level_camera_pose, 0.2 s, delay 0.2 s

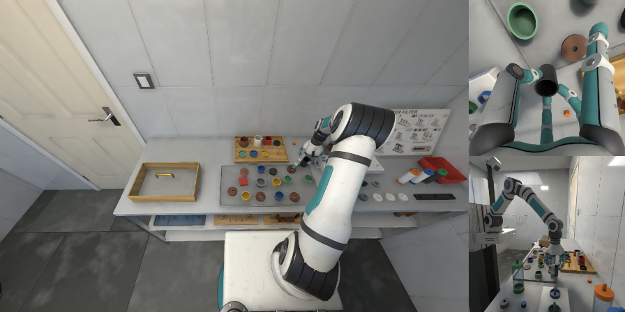R 433 737 584, 0 100 1, -24 0 97, 36, tips 0 -26 146, 97 -31 142, 15 21 146, -15 21 146, -97 -31 141. Base. Camera 821, 0 77 64, 100 0 0
R608684396500600501476500597036t500500500i500500500m500500500r500500500l500500500 B500500500

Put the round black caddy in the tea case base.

R596681415500600500478500598021t500515493i504499497m492489494r507488494l507502504
